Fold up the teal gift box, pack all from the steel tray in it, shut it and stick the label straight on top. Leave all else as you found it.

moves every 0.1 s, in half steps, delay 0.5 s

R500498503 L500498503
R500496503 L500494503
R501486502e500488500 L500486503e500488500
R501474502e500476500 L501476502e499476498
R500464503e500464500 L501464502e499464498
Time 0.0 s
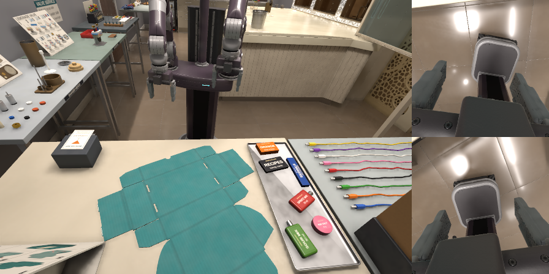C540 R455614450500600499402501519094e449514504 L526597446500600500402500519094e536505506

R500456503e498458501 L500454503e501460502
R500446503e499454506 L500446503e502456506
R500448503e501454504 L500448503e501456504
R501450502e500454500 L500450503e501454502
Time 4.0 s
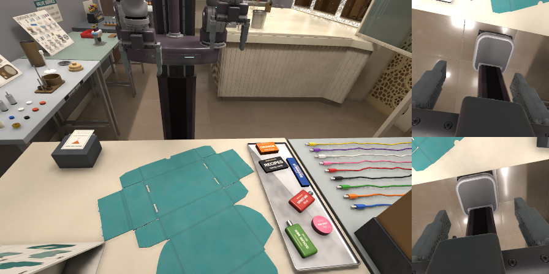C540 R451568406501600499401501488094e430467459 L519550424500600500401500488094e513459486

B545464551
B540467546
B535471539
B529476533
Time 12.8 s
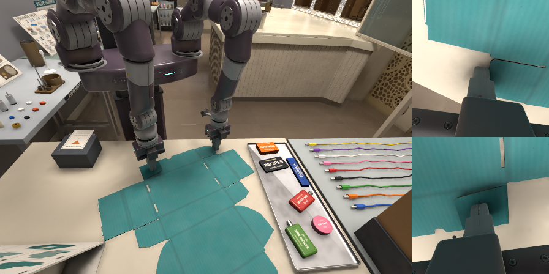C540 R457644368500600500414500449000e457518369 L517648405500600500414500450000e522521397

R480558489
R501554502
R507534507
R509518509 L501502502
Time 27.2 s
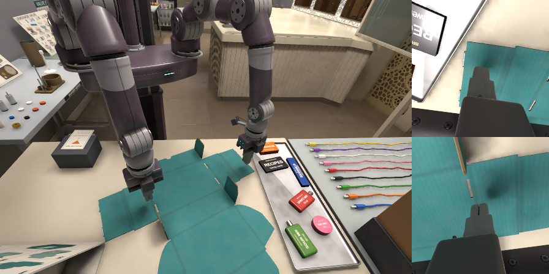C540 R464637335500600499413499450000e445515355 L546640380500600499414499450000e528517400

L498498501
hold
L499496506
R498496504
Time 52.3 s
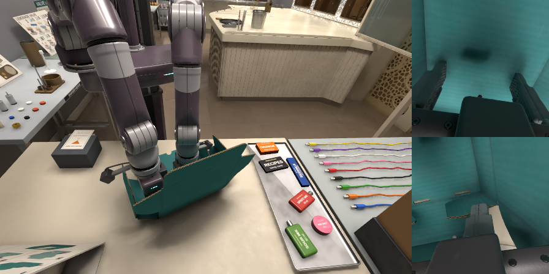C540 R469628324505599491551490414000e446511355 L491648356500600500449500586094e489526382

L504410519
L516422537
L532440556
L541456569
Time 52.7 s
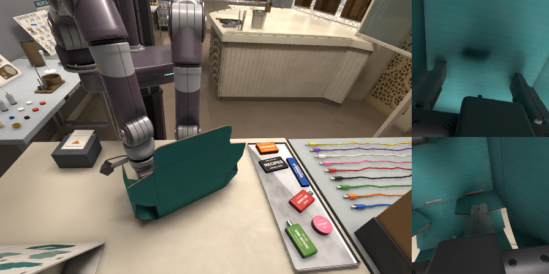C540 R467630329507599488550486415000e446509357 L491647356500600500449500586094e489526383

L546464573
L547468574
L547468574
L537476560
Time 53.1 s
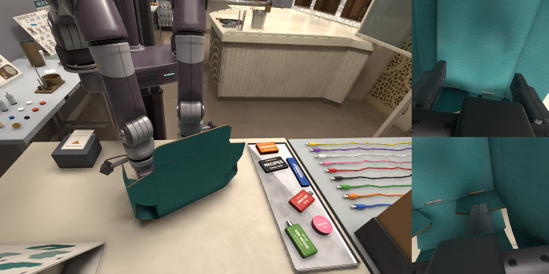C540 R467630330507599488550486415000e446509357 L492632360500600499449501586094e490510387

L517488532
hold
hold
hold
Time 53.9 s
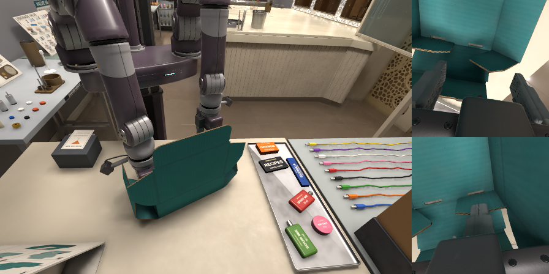C540 R467630330507599488550486415000e446509357 L506621382500600500449500586094e501495399

L498516501
L500514500
L506508491
L514504478
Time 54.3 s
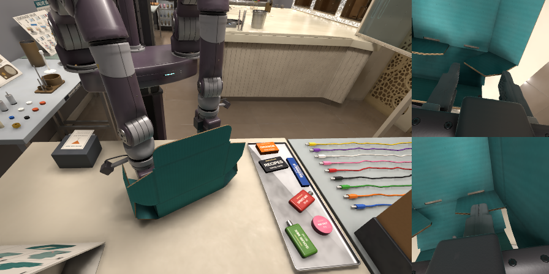C540 R467630330507599488550486415000e446509357 L505625385500600500449500586058e501498397

L515506470
L517508469
L517510471
L517514471
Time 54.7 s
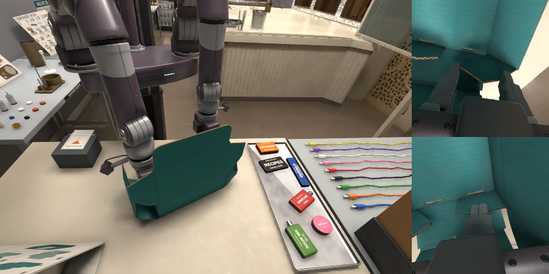C540 R467630330507599488550486415000e446509357 L505628385500600500449500586058e501501396

L515516472
L514518475
L513522476
R500498503 L511522480
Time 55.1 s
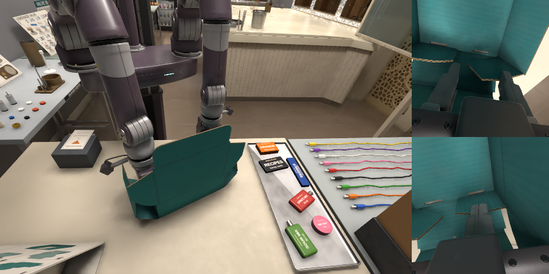C540 R467630330507599488550486415000e446509357 L508628378499600501449499586058e503502395

R496476508502500499500 L506516491
R491452516502504496500
R490436517498524490500
R490436517496546483500
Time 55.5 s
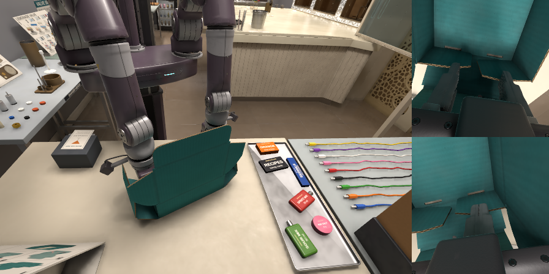C540 R467630330507599488550486415000e446509357 L512630372500600501449499586058e504506393

R485440513495558482500e478440520 Le499508498
R476446507495558482500e474446516 Le500508500
R464462494493558480500e467464506
R449482482495558479500
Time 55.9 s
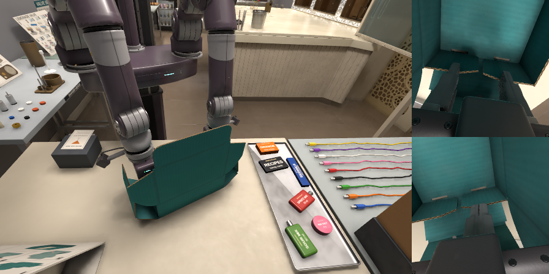C540 R465624332509599488547485413000e444504358 L513632370500600500449500586058e505508392

R442492477495556479500
R441498475493556480500
R443504474493556480500
R444512473493556480500
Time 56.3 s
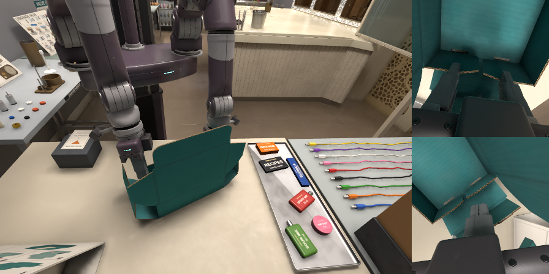C540 R462612334515597480511478403000e439491363 L513632370500600500449500586058e505508392

R460528474494554477500
R474546477494554475500
R485556479494554470500
R491556484495548469500
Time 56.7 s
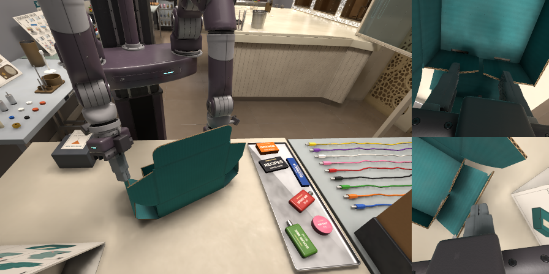C540 R449610329520592467462476411000e431489361 L513632370500600500449500586058e505508392

R497536492496528481500
R500512500498510494500
hold
R501498502500500500500
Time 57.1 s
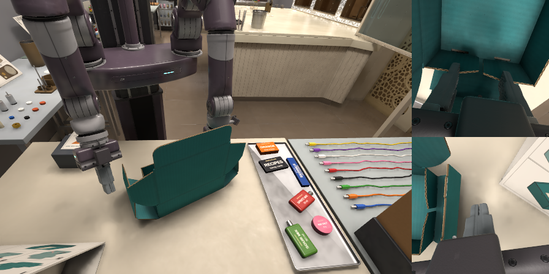C540 R441616323521588457430483431000e426497355 L513632370500600500449500586058e505508392

hold
R503500500500500497540
R516502506506498488540
R530502511514498478540
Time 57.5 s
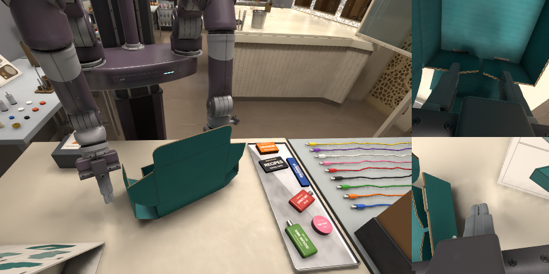C540 R440624321523584450414493449000e427507350 L513632370500600500449500586058e505508392

R540498519520498469500
R546496527522500462500
R555498533523500457500
R562502537525500456500
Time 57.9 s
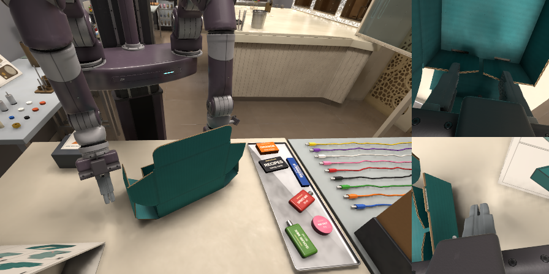C540 R441624321524584451414495449018e426507350 L513632370500600500449500586058e505508392

R564506539525498458500
R558510538522498465500
R547514533516498474500
R538516527509498484500
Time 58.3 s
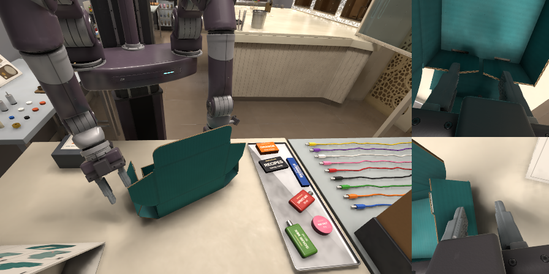C540 R449624325544582463416523450042e424508348 L513632370500600500449500586058e505508392

R523516518500498500500
R512518511493500515500
R506520505483500529500
R505524504478498538500
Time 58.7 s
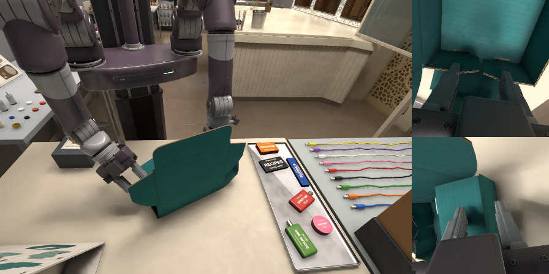C540 R462626332565572475427552456042e424515345 L513632370500600500449500586058e505508392

R505528504474498543500
R505530504472500547500
R501530502471500549500
R496530501473500546500
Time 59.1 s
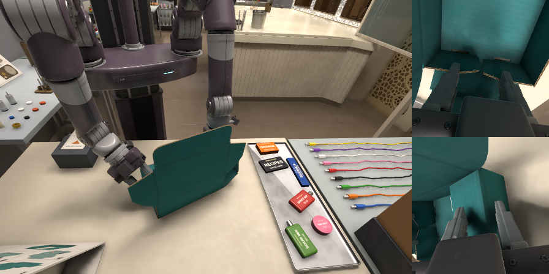C540 R466629335563573474425549455042e429519346 L513632370500600500449500586058e505508392

R492522499483502531500
R488514496491502516500 L500508503
R489506495 L497502502
L496498501
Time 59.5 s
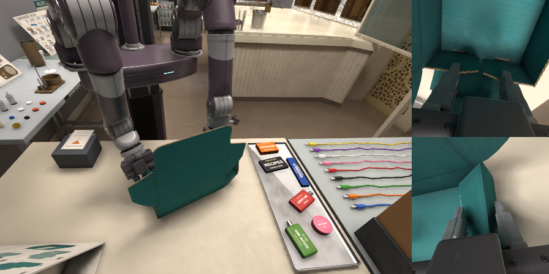C540 R467635336539583459416515448042e444519356 L513632370500600500449500586058e505508392

L496498501
hold
hold
R496504501500500500492
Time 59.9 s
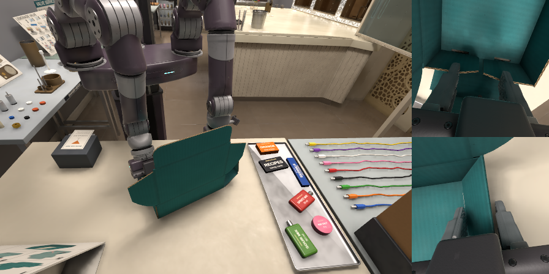C540 R466640335524583450415494448042e453522363 L513632370500600499449500586058e505508392

R492508499
R492508499
R493508497500500503492
hold
R497504500498500501492
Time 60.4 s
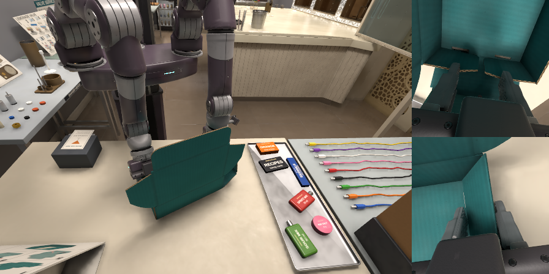C540 R465640335523584450415493449042e453523363 L512631370500600500449500586058e505508392

hold
R498502501500500503492 L498500501
hold
R500502500498500504492
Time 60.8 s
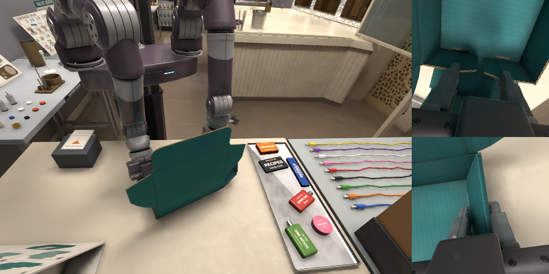C540 R464641334524584450414494449031e452524361 L512631370500600500449500586058e505508392

hold
R500500500
R500500500498500504493
R500500500498500504493
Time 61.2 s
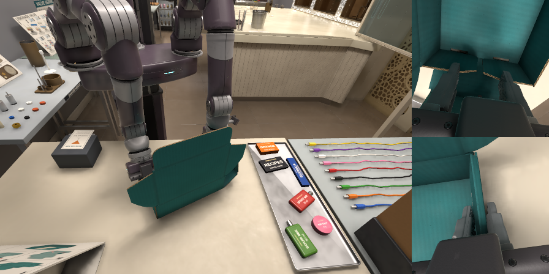C540 R464641334524584451415495448020e452524361 L512631370500600500449500586058e505508392

hold
hold
R498500501498500504494
R498504501498500504508 L498500501
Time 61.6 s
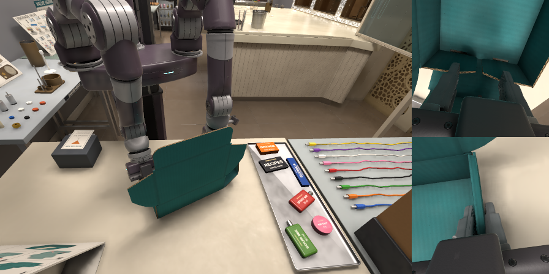C540 R464641334524584451415495448017e452524361 L512631370500600500449500586058e504508392

R498510501 L497504500
R498518501 L496506498
R498524501 L496508498
R498526501498500504508 L496510498
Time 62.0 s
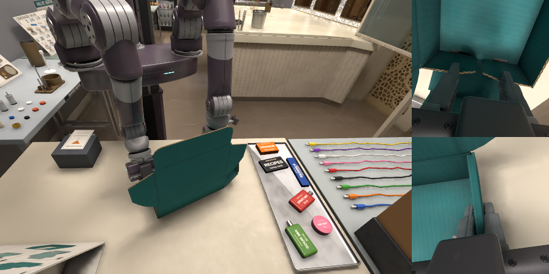C540 R464641334524584451415495448015e452524361 L512631370500600500449500586058e504508392

R498528501 L497512500
R500526500
hold
R503522500
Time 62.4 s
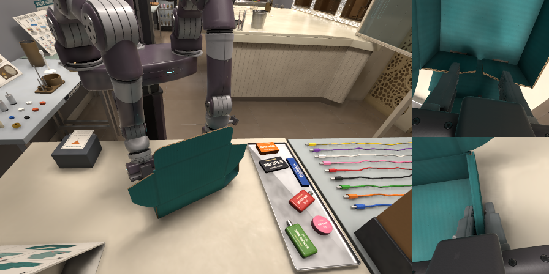C540 R464642334524584451414494449016e452525361 L512631369500600500449500586058e504508392

hold
hold
hold
hold
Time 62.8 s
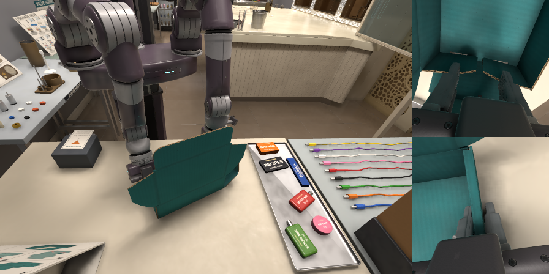C540 R464644334522585452414493449017e452526361 L511631369500600500449500586058e504508392

hold
hold
R502520499493496497510 L501512502501500502497
R502522499493496497507
R500524500 L501514502
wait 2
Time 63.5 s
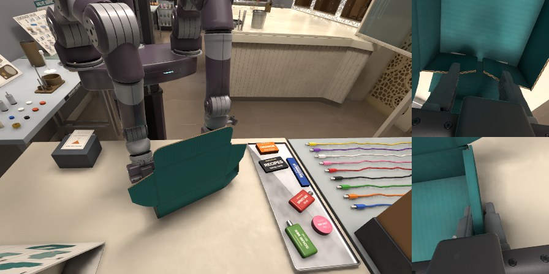C540 R464644334522585452414494450016e452526361 L511631369500600500449501586058e504508392

hold
R500522497 L501502502500500500497
L500494503
L500492500500500500497
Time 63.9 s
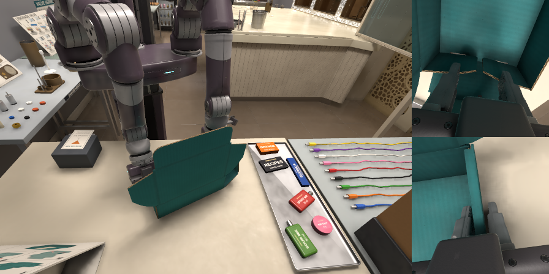C540 R464644335522585453415494448023e452526360 L511631369500600500449500586057e504508392

hold
L499498498500500500497
hold
R500520497490500497519 L500496500502500499497
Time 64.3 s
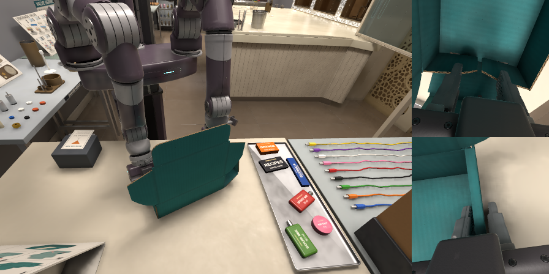C540 R464644335522586454415494448024e452526360 L511632369500600500449500586051e504509392

R500516497 L500474500
R500510497 L498448501497494500500
L498436504490474500500
R500510497 L500436507483454497500
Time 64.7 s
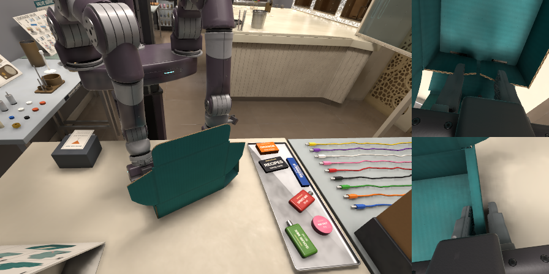C540 R464644335522586454415494448024e452526360 L511631369500600500449500586045e504508392

R500510497492502496500 L511444512479444498500
L525452514477442499500
L541472520478442500500
L553490524478442500500
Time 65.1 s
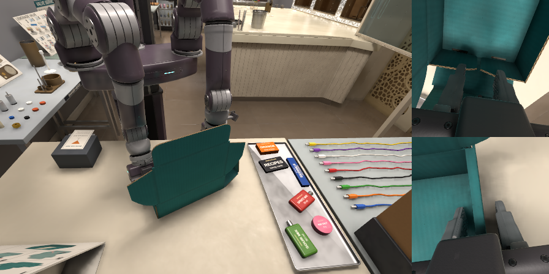C540 R464644335522586454415493448043e452526361 L511625369500600499447501585042e503502394

L560498526478442500500
L562500525476444500500
L560506524476444500500
L557516521474444501500
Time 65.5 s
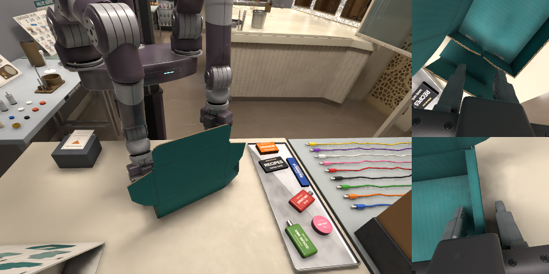C540 R464644335522585453415493448043e452526361 L514613372505599485419513558042e502490403

L546532514472446502500
L536548506471446503500
L526558499470448506500
L515558497471452508500
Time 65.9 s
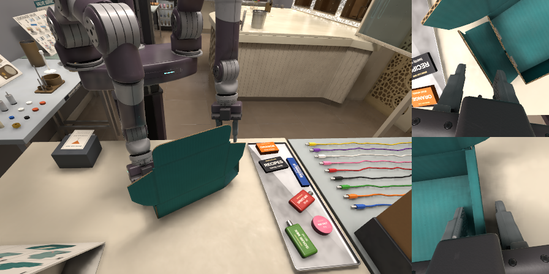C540 R464644335522585453415493448043e452526361 L525611377514595472403519516042e508489409

L494538492476470514500
L474516487480488524500
L465502481480498531500
L457500477478502538500
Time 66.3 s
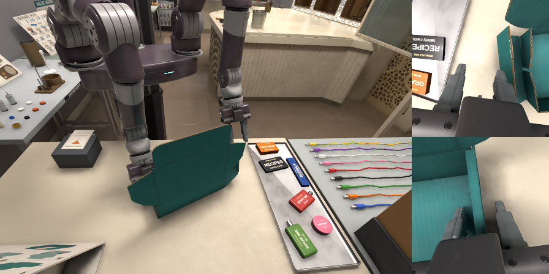C540 R464644335522585453415493448043e452526361 L535616380524590463404516477042e516497409

L447502469475502542500
L439504465474502543500
L438508463476504539500
L440514466480504534500
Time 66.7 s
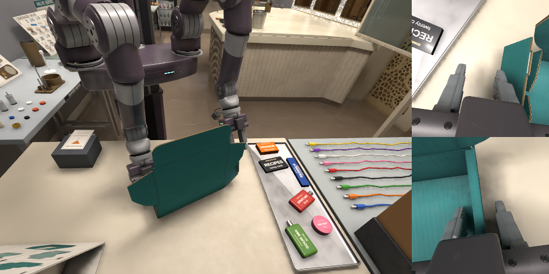C540 R464644335522585453415493448043e452526361 L535626378526584452414497449042e519508407

L449516472486502525500
L458518478491502516500
L472518488500502500500
L485518493510502486500
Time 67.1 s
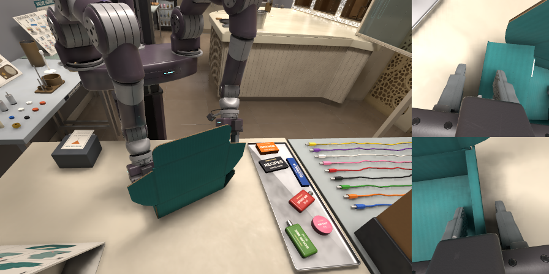C540 R464644335522585453415493448043e452526361 L525626371502578437420463452042e524511407

L489520495518502473500
L492522496521502463500
L490526497525500456500
L490530497528500453500
